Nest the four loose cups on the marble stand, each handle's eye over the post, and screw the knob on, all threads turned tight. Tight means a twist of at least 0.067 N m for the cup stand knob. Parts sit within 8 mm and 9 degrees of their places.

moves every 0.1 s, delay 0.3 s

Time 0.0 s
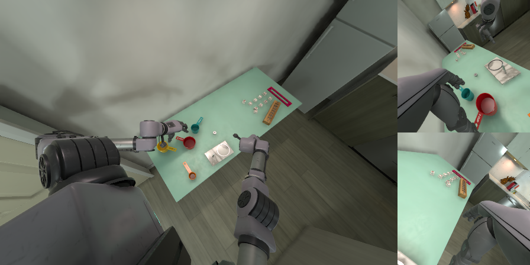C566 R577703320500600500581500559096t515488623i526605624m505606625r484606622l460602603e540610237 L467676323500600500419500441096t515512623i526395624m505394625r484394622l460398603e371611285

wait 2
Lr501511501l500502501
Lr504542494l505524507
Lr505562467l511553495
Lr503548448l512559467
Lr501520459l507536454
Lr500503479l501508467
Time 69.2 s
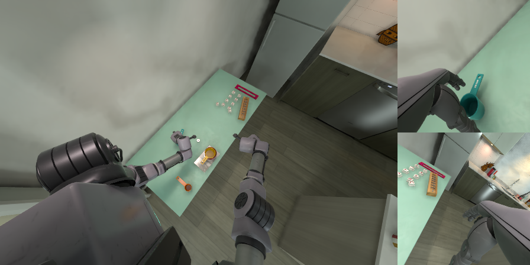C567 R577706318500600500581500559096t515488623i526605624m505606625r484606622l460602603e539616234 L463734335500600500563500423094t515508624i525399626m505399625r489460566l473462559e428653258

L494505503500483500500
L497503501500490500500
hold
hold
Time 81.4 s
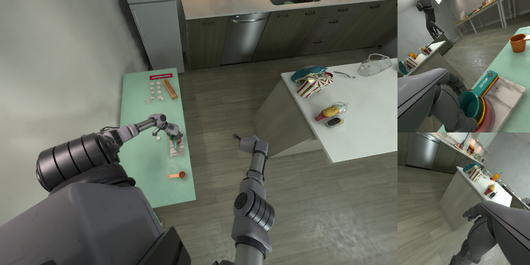C565 R581704326500600500580500560096t515488623i526605624m505606625r484606622l460602603e543613242 L456734349502600498401502516058t515492624i524420626m505419625r488457556l472460551e405633303

Lt502485499i500508499m500507499
Lt501495500i500503500m500502500
L500499500t499500500i500499500m500499500
Lt499500500
L499498501t500501500i500499500m500499500
L500497500i500499500m500499500
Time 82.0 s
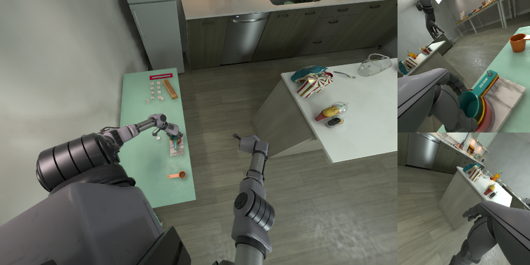C565 R581704326500600500580500560096t515488623i526605624m505606625r484606622l460602603e543613242 L456734349502600498401502516059t515493624i524419626m505418625r488457556l472460551e405633303

L500495500500501500500t500503500i500497500m500497500
L500487498500504500500t500506500i501492500m500492500r500501503l500501502
L501480494500508500500i501491500m500492500r500502506l500501504
L504480484500513500500t500502500r500503507l500501505
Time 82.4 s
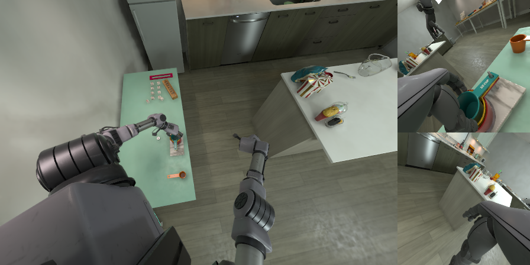C565 R581704326500600500580500560096t515488623i526605624m505606625r484606622l460602603e543613242 L456733349502600498401502516063t515495624i524417626m505417625r488457556l472460551e404632303

L507484474500517500500t500499500r500501506l500501505
L509488463500518500500r500500504l500501504
L510491457500518500500l500501503
L511494452500518500500
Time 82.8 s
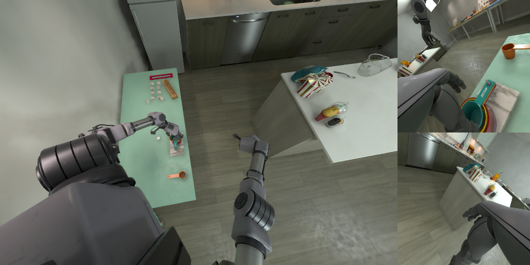C565 R581704326500600500580500560096t515488623i526605624m505606625r484606622l460602603e543613242 L458724343501600498406502534076t515499624i525408626m505408625r489460563l473462556e398628303

L512495450500517500500r500500501
L512497450500516500500
L512500450500515500500
L513502450500515500500
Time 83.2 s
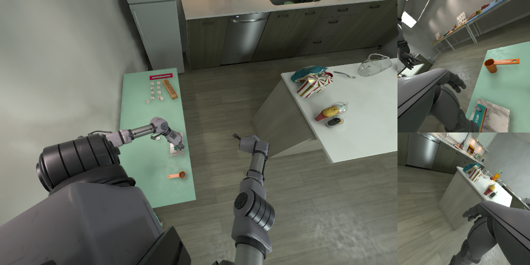C565 R581704326500600500580500560096t515488623i526605624m505606625r484606622l460602603e543613242 L463721323501600499418501558076t515499624i525408626m505408625r489460565l473463559e395631293

L512505449500516501500
L512508450500518501500
L512511453500518500500
L510515459500518500500
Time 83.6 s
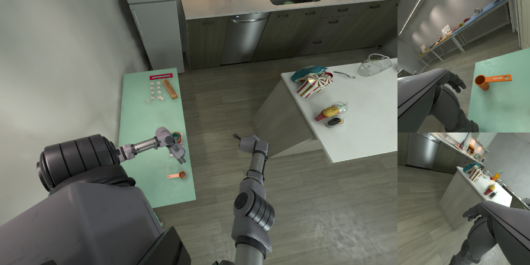C565 R581704326500600500580500560096t515488623i526605624m505606625r484606622l460602603e543613242 L467722304500600500431501573076t515499624i525408626m505408625r489460566l473463559e398636281

L508518466500518500500
L506519479500514500500
L503519487500510501500
L501512495500505501500
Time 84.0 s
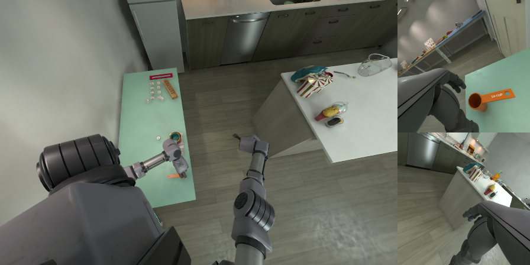C565 R581704326500600500580500560096t515488623i526605624m505606625r484606622l460602603e543613242 L472728284500600500456500590076t515499624i525408626m505408625r489460566l473463559e413645258

L500504499500502500500
hold
hold
L500507500t500499500m500502500
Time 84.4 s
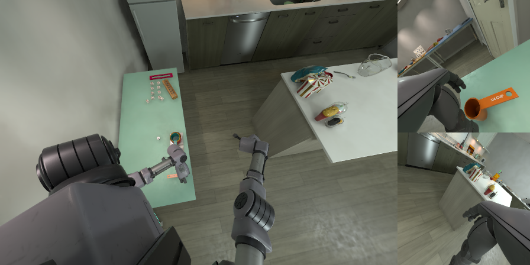C565 R581704326500600500580500560096t515488623i526605624m505606625r484606622l460602603e543613242 L473733281500600500465500594076t515499624i525408626m505408625r489460566l473463559e419647255

L500514501t500495500i500504500m500505500
L500515500m500505500
L500513500t500496500i500504500m500505500
L500510500t500496500i500504500m500505500
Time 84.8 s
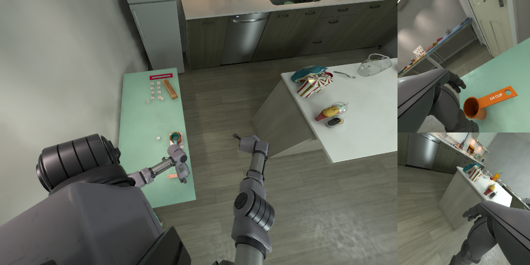C565 R581704326500600500580500560096t515488623i526605624m505606625r484606622l460602603e543613242 L473735281500600500465500594074t515498624i525408626m505409625r489460566l473463559e420647255

L500506501t500496500i500504500m500505500
L500503500t500496500i500504500m500505500
Lt500496500i500504500m500505500
Lt500496500i500504500m500505500
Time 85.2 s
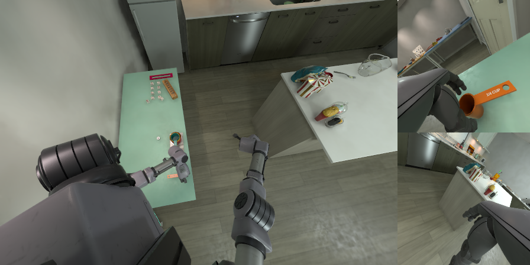C565 R581704326500600500580500560096t515488623i526605624m505606625r484606622l460602603e543613242 L473740281500600500465500594062t515492624i524414626m505416625r489460566l473463559e422648257

Lt500496500i500505500m500505500
Lt500496500i500505500m500505500
Lt500496500i500505500m500505500
Lt500496500i499506500m500505500
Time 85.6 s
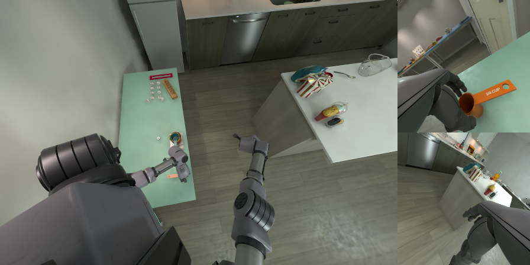C565 R581704326500600500580500560096t515488623i526605624m505606625r484606622l460602603e543613242 L473741281500600500465500594050t515487624i524420626m505423625r489460566l473463559e423648257

Lt500501500i499506500m500501500
Li499506500m500499500
Lt500495499i500502499m500503499
Lt501485498i500504499m500507498r500500498l500499498
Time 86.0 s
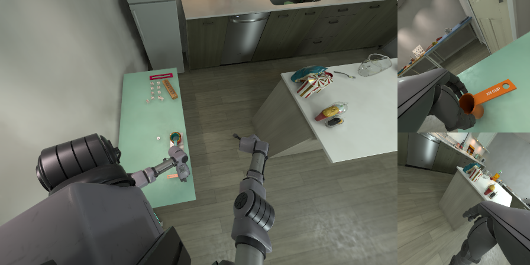C565 R581704326500600500580500560096t515488623i526605624m505606625r484606622l460602603e543613242 L473741281500600500465500594044t515485625i523426626m505427626r489460566l473463559e423648257

Lt501478496i499507498m500510497r500500497l500500497
Li499509498r500500497
Li499510498m500510497r500500497l500500498
L500497500500499500500r500500497l500500498
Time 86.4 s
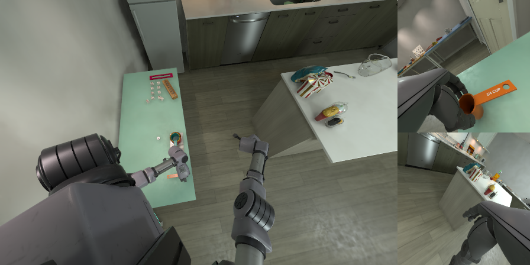C565 R581704326500600500580500560096t515488623i526605624m505606625r484606622l460602603e543613242 L473741281500600500465500594042t515484624i523427625m505428625r489460565l473462558e423648257

L499486502500495500500t502480497r500500497l500500498
L498475504500491500500r500500497l500499498
L497470510500486500500
L497471515500483500500r500499497l500499498
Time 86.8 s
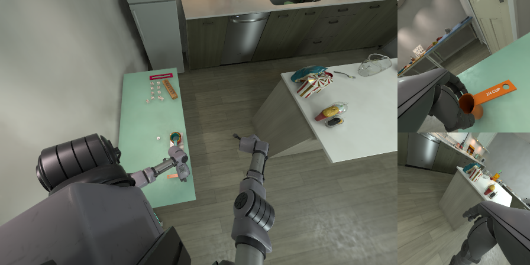C565 R581704326500600500580500560096t515488623i526605624m505606625r484606622l460602603e543613242 L473740281500600500463500593041t514483624i523427625m505428625r489460561l473462555e422648257

L495472521500481500500
L494475525500481500500
L493477529500482500500r500499499l500499499
L492477533500481499500
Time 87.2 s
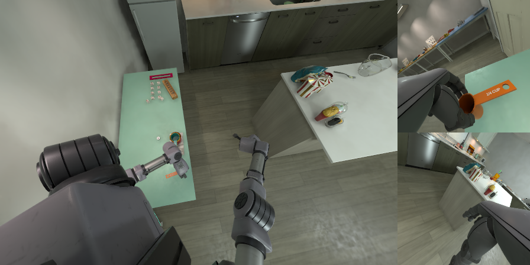C565 R581704326500600500580500560096t515488623i526605624m505606625r484606622l460602603e543613242 L472726287500600500441500581041t515483624i523427625m505428625r488459557l473461552e408643260

L492479536500481499500
L491480539500481500500
L491483540500481500500
L490485540500481499500
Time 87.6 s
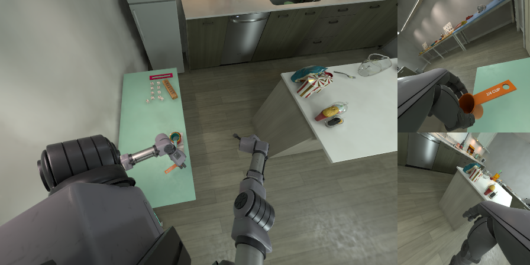C565 R581704326500600500580500560096t515488623i526605624m505606625r484606622l460602603e543613242 L468716301500600500421500562041t515483624i523427625m505428625r488458556l472460551e393634274

L490488541500481499500
L490490543500481500500
L491494540501482500500
L490497539501481500500
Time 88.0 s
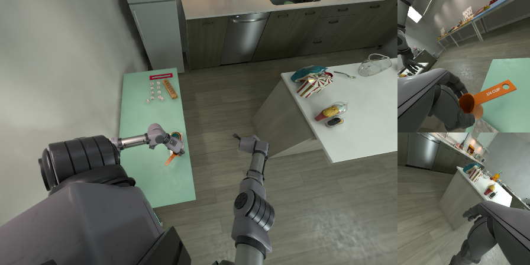C565 R581704326500600500580500560096t515488623i526605624m505606625r484606622l460602603e543613242 L465710316500600500408500540041t515483624i523427625m505428625r488458556l472460551e385624287

L490500537500481500500
L492502535500481500500
L493506531501481500500
L494510527501481500500
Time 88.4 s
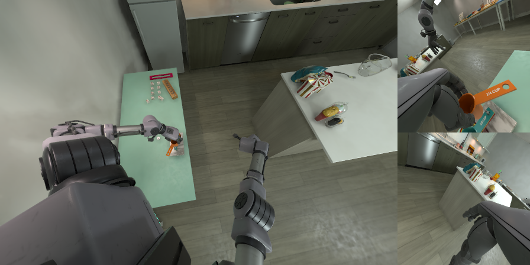C565 R581704326500600500580500560096t515488623i526605624m505606625r484606622l460602603e543613242 L460708333500600500401500513041t515483624i523427625m505428625r488458556l472460551e382614300

L495515522501481500500t503480496r500499500l500499499
L496518517501482500500
L497521511501486500500
L498520506500491501500
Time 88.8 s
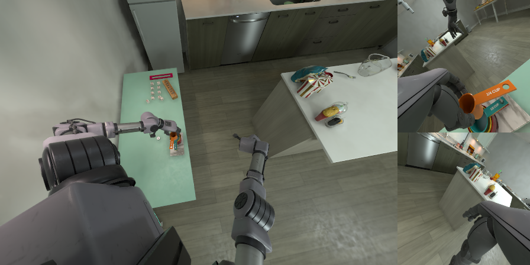C565 R581704326500600500580500560096t515488623i526605624m505606625r484606622l460602603e543613242 L457711346500600499401500485041t515483624i523427625m505428625r488458556l472460551e383614302

L499513502500495501500
hold
hold
hold
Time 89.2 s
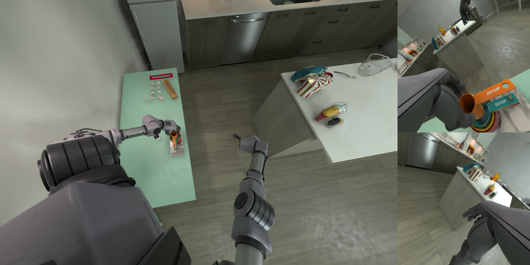C565 R581704326500600500580500560096t515488623i526605624m505606625r484606622l460602603e543613242 L456719350500600499406500467041t516483624i523427625m505428625r488457556l472459550e388624295

L500502500501502500500
L500506500501504499500
L500511500500503499500
L500515500
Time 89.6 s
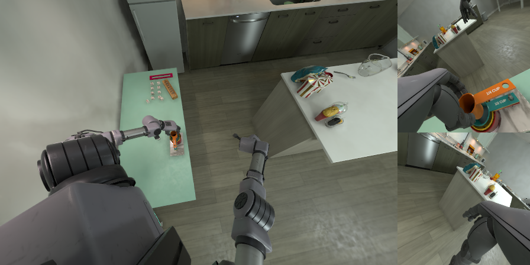C565 R581704326500600500580500560096t515488623i526605624m505606625r484606622l460602603e543613242 L456720350500600500405500468041t516483624i523427625m505428625r488457556l472459550e388624295

L500516500
L500515500
L500512500
L500510500
